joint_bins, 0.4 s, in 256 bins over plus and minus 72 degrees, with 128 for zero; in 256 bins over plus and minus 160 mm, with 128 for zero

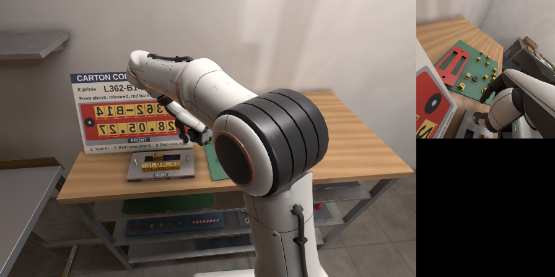R joints -30 18 87 -66 118 89, 544 163 96, 0 7 -100, -11 -99 -7, 17, tips 29 33 177, 30 80 178, 9 62 105, -14 57 94, -31 56 87. Torso joints 381. Base. Camera 24 152 593, 73 -5 -68, -7 -100 0

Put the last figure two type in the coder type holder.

134 134 120 126 146 138 32 128 128 128 128 128 128 128 128 128 128 128 128 128 128 128 128 128 128 128
